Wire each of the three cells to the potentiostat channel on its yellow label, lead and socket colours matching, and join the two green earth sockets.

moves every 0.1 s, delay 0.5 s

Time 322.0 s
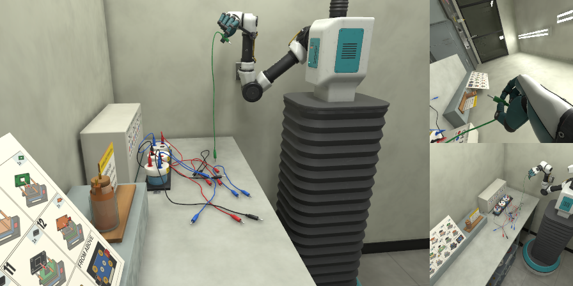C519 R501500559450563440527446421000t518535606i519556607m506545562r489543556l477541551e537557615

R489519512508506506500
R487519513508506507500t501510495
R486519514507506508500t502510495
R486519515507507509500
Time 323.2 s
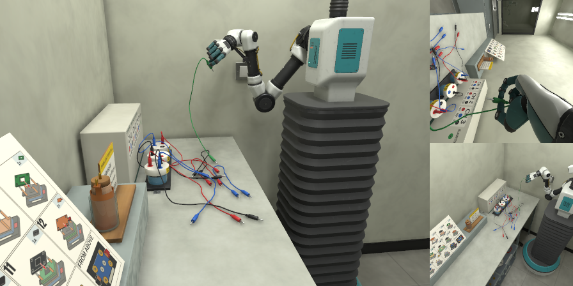C519 R484526579421557478512480403000t517535606i524555607m506545562r489543556l477541551e552570619

R485520515510505511500
R485520513510504510500t501512494i502489493
R485519512509503509500t501511495i502490494
R484520510509502507500i501490493
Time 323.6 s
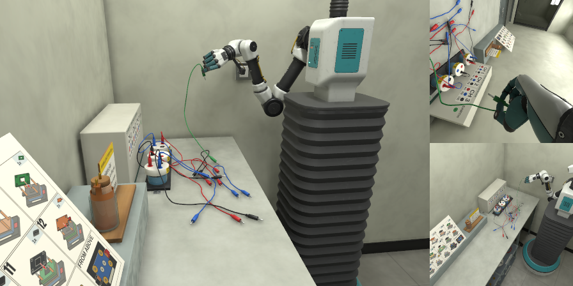C519 R477535588410543493505493400000t520535606i519555607m506545562r489543556l477541551e562576620

R483520509508501507500t501510495i500489492
R483519507507501506500i501490493
R484520506507501506500
R483520504506500505500
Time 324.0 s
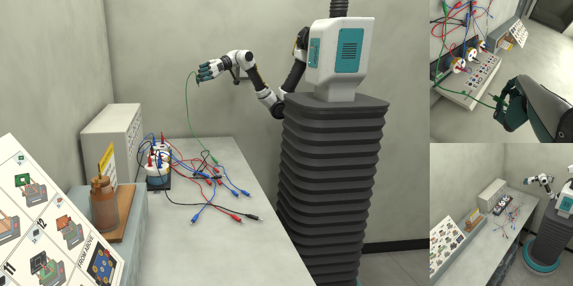C519 R470544596404528505498509400000t520535606i521555608m506545562r489543556l477541551e572579621

R483520503505500505500
R483519502505500504500
R483520500504499504500
R483518497503499503500
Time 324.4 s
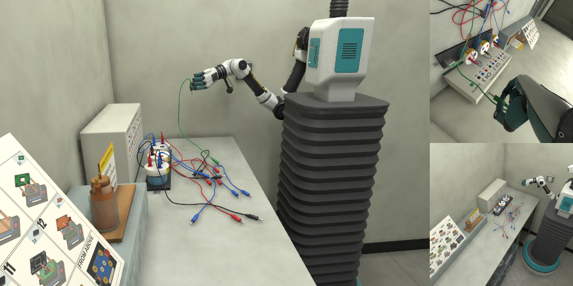C519 R463551599402520508495518402000t520535606i519555607m506545562r489543556l477541551e574580621

R483519496502499502500
R483519494502498502500
R483519493502497501500
R483519491500496500500
